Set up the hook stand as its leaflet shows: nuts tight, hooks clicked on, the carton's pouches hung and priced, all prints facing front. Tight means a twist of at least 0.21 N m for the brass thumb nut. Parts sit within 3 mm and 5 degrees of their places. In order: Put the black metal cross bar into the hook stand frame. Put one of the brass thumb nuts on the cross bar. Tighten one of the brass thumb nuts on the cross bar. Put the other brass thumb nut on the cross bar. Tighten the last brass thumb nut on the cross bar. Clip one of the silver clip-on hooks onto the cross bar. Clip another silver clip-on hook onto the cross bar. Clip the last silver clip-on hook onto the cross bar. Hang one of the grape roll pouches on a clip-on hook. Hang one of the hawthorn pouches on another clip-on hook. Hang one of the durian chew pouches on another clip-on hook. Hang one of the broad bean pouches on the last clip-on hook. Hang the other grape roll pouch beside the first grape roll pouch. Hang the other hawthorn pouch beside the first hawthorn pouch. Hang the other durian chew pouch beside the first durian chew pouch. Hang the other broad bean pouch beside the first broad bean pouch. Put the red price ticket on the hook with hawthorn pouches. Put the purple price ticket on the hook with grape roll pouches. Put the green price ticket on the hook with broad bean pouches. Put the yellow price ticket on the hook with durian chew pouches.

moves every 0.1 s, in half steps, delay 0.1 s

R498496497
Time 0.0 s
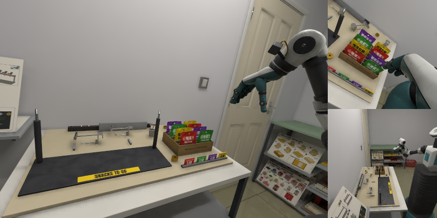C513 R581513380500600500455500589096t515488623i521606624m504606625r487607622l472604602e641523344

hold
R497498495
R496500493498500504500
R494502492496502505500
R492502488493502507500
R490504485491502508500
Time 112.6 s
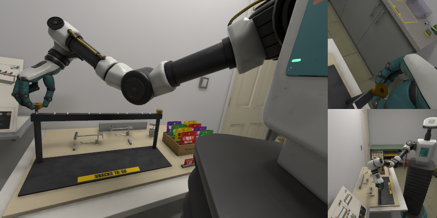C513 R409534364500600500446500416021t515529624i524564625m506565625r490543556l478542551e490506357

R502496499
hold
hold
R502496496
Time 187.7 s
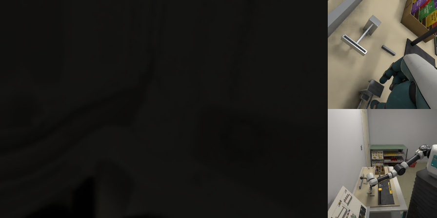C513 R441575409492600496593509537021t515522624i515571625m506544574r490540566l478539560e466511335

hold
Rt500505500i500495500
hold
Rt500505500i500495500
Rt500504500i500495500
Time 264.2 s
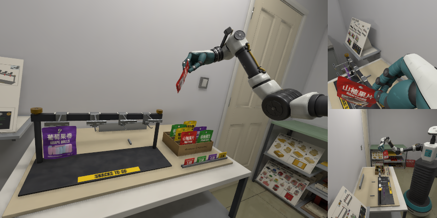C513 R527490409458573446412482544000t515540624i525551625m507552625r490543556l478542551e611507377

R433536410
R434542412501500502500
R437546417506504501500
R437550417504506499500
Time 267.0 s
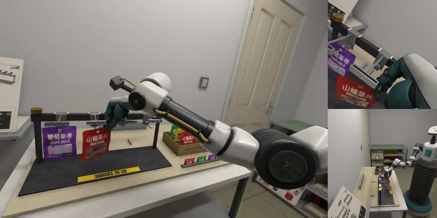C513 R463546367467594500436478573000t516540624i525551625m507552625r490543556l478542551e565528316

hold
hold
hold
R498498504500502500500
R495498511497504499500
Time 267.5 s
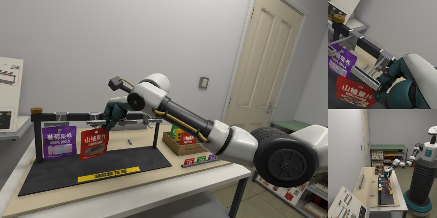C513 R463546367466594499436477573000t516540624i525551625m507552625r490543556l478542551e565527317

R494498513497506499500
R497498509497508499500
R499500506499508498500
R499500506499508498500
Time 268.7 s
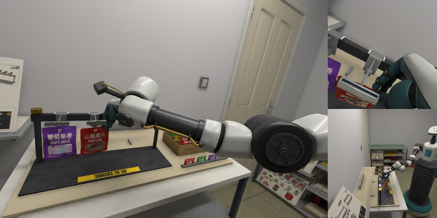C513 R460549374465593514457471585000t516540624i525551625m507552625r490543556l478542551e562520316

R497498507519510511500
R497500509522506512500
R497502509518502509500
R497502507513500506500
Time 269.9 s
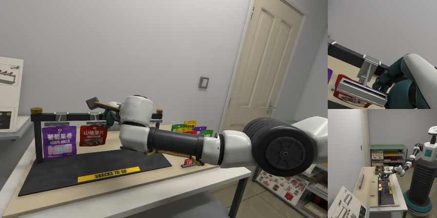C513 R458550378458584534468451581000t516540624i525551625m507553625r490543556l478542551e562522317

Rt500499500i500501500m500501500
Rt500497500i501503500m500503500
Rm500503500
hold
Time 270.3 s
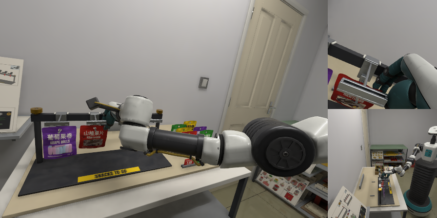C513 R458550378458584534468451581001t515538624i525553626m507554625r490543556l478542551e562522317

Ri500501500
hold
Ri500501500m500501500
Rt500501500i499503500r500500503l500499501
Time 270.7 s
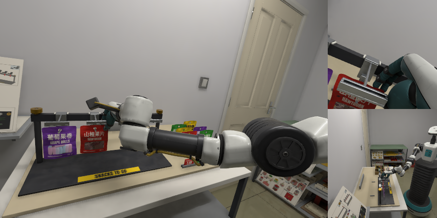C513 R458550378458584534468451581004t515536624i525555626m507556625r490543556l478542551e562522317

hold
Rr500498505l501498505
Rt500499500m499500500r500499504l501499503
Rr500500503l500499502
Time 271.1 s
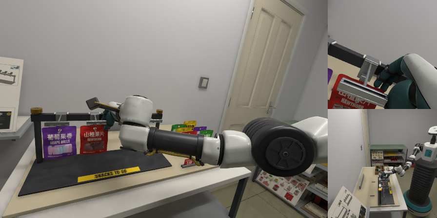C513 R458550378458584534468451581005t515537624i524558625m507557625r490542560l478540553e562522316

Rr500498504l501498503
Rr500498504
hold
R503496498l500500501
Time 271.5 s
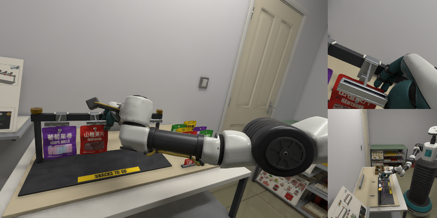C513 R458550378458584534468451581006t515536624i524558626m506557625r490540565l479538557e562522317

Rl500501501
hold
R503488498l500501501
R505474497
R509452496
R516434499
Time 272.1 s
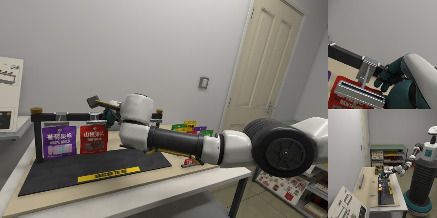C513 R458548378458584534468451581006t515536624i524558626m506557625r490540566l479539559e562522316

R533426514497500499500t500494501i499506500m500506500
R559434538493500497500
R578448559491498494500t500495500i500504500
R586458568489498495500
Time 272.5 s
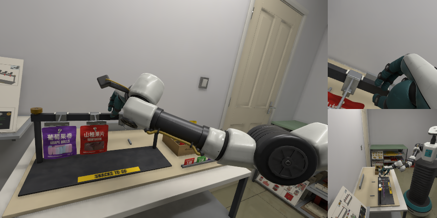C513 R462537380458585533468453582012t515533624i524561625m506560625r490540566l478539559e565527316

R590470570488498493500
R590476570488498493500
R590480570489498495500
R591486571489498495500
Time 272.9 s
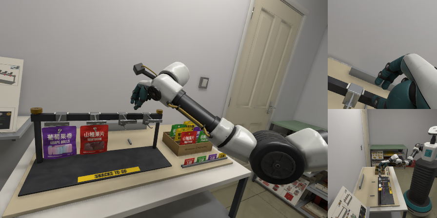C513 R482529395462589524464461585018t515530624i524563626m506563625r490540566l478539559e571533326

R592492573489498495500
R592496573488498493500
R591500571488498493500
R590504570489498495500
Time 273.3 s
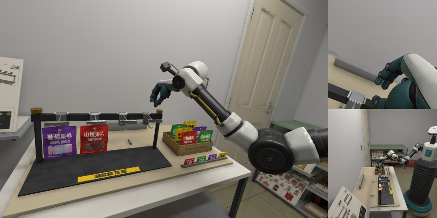C513 R501529410464592517462469587018t515530624i524563626m506563625r490540566l478539559e582536341

R590508570491498494500
R591512571489498495500
R590516570489498495500
R588520571489498495500
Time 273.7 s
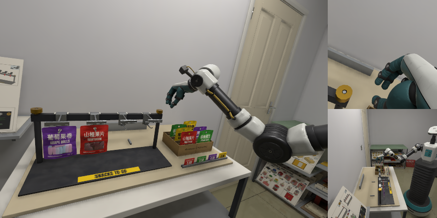C513 R519531425468594509459477588018t515530624i524563626m506563625r490540566l478539559e597535356

R587524569489498495500
R587526569489498495500
R587532569488498493500
R583534570488498493500
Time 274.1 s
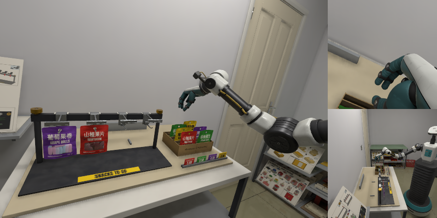C513 R534536438471596502457485589018t515530624i524563626m506563625r490540566l478539559e614531368

R581538566488498496500
R576542563488498496500
R562538550489498495500
R545528535
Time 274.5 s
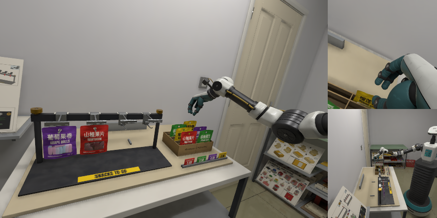C513 R553545454475596492455496589018t515530624i524563626m506563625r490540566l478539559e623524374

R527516518498500497500
R511506505499500498500
hold
hold
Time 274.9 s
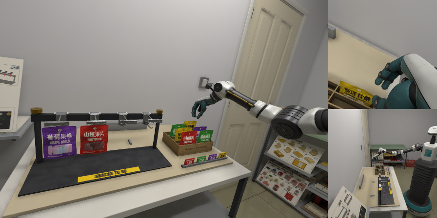C513 R559550459477597488454500589018t515530624i524563626m506563625r490540566l478539559e623521375

hold
R502510496
R502524496
R502534496
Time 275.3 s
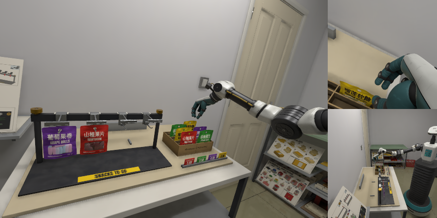C513 R559551459477597488454500589018t515530624i524563626m506563625r490540566l478539559e623522375

R502530496
R502516496
hold
hold
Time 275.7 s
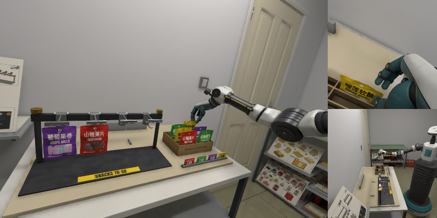C513 R559558459477597488454500589018t515530624i524563626m506563625r490540566l478539559e623524374

Rt500505500i500495500m500495500
hold
Rt500505500i500494500m500495500
Rt500504500i500494500m500494500
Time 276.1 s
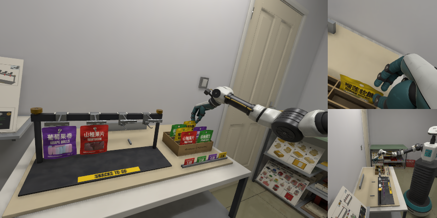C513 R559558459477597488454500589011t515533624i524559626m506560626r490540566l478539559e623524374

Rt500504500i500494500m500495500
Rt500504500i500494500m500494500
Rt499504500
Rt500501500i499497499m500499499
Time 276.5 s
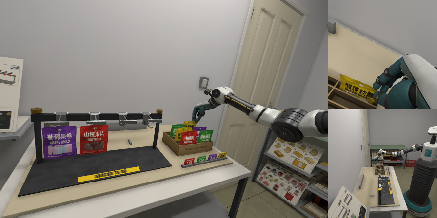C513 R559558459477597488454500589000t515538625i525553626m506553626r490540566l478539559e623524374

Rt501507497i498495498m500497498r500500499
Rt502514494i498493497m499494496r500500497l501500498
Rt502518493i498492497m499493496
Rt502516494r500500497l501501497
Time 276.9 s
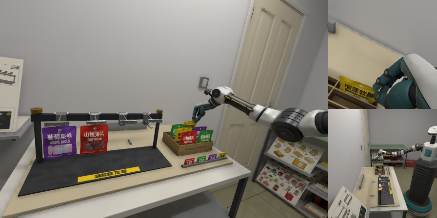C513 R559558459477597488454500589000t515539624i524551626m506552625r490540564l479539558e623524374

Rt502516494m500493497r500500497
Ri497492496l501500498
R501494494r500500497l500500498
hold
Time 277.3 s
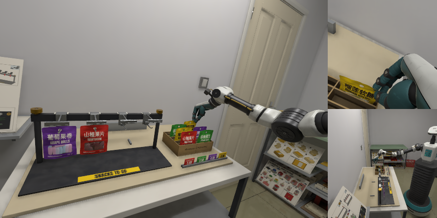C513 R559558459477597488454500589000t515539624i523551625m506551625r490540561l479540555e623524374

Rr500501497l500500498
hold
Rr500501498l500501498
hold
R502486496
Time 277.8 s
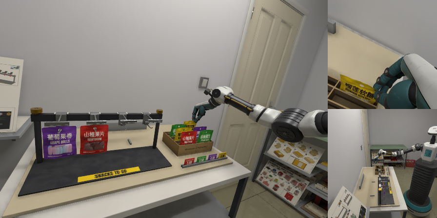C513 R559558459477597488454500589000t515539624i523551625m506551625r490541558l478540552e623524374

R502470496r500501499l500501499
R502448496
R502428496
R493414490502498499500r499501499
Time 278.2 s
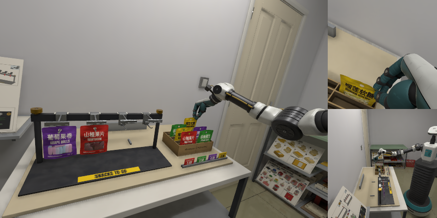C513 R559551459477597489454500589000t515539624i523551625m506551625r490542556l478541551e623523375

R477412477
R459416465501498497500
R446422459501498497500
R442426457502496496500
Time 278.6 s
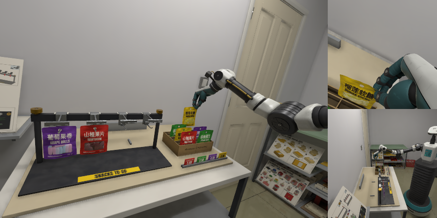C513 R554535455478597489453500589000t515539624i523551625m506551625r489542556l478542551e618518376

R444434456502496496500
R454446463502496496500
R467460472
R482474483502498499500
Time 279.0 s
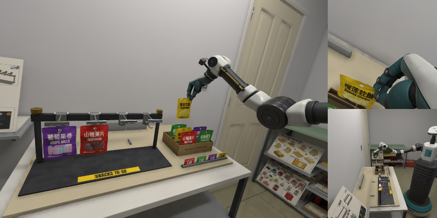C513 R543524448480598490451499587000t515539624i523551625m506551625r489542556l478542551e605515373

hold
hold
hold
hold
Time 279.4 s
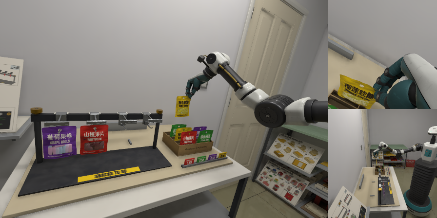C513 R541521446481598490451499587000t515539624i523551625m506551625r489542556l478542551e602513372

B499501500
Rt501516494i499492497m499493496r500501500 B493506500
B483515500
B474524501
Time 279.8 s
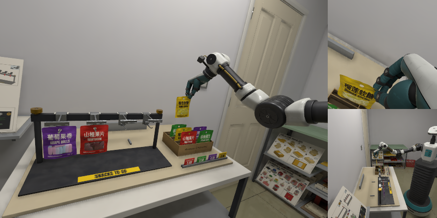C513 R541522445481598490451500587000t515539624i524551625m506551625r490543556l478542551e603513371

B470527501
B474523500
B485514500
hold
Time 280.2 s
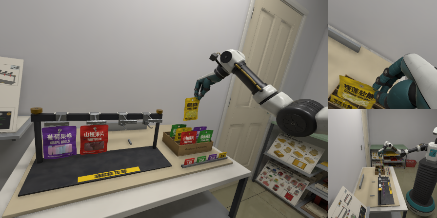C513 R550519429481598491450498587000t515539624i525551625m506551625r490543556l478542551e610514358

hold
R489508509
hold
hold
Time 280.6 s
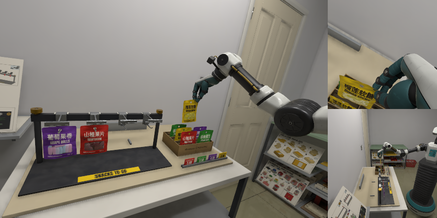C513 R548523432481598490450500587000t515539624i525551625m506551625r490543556l478542551e610513356

hold
hold
hold
hold
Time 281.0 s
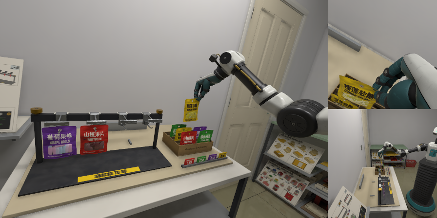C513 R549521430481598491450499587000t515539624i525551625m506551625r490543556l478542551e610513356

hold
R509492477502500499500
R512488453504500499500
R507490423506498498500
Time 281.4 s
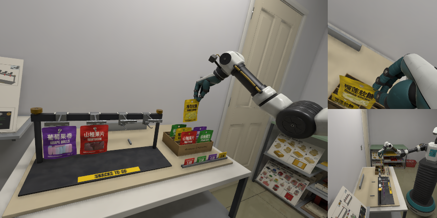C513 R549521428482598491450499587000t515539624i525551625m506551625r490543556l478542551e611514356

R493494403509498499500
R472504394507498500500
R456512395506498501500
R442516399506498501500
